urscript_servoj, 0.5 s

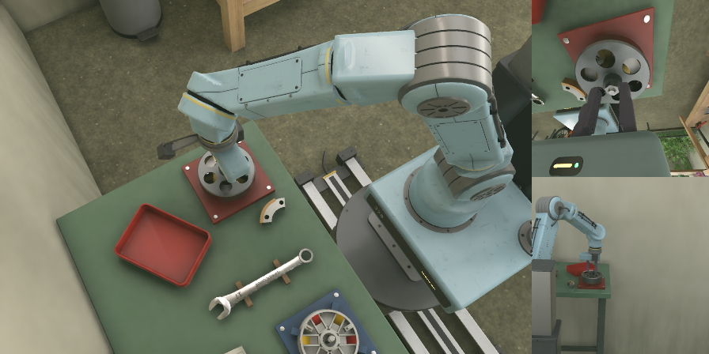R joints 13 24 -24 103 -6 65 120, 466 -248 905, 1 0 -100, 0 -100 0, 28. Torso joints 380. Camera 590 115 1692, -20 -34 -92, -86 51 1
servoj([0.2335, 0.4122, -0.4210, 1.8016, -0.1016, 1.1327, 2.0907])
rq_move(157)
set_torso([0.380])

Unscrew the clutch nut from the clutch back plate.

servoj([0.2298, 0.4128, -0.4204, 1.8120, -0.0955, 1.1191, 2.0963])
rq_move(255)
